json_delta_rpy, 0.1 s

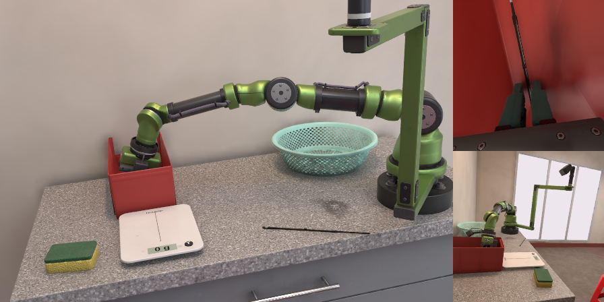R 627 307 25, 34 17 -92, -66 -66 -36, 14. Camera -221 1122 540, 52 -78 -34, -84 -53 -7

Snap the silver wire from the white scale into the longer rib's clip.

{"arm": {"position": {"x": -0.6, "y": -4.3, "z": 16.0}}}
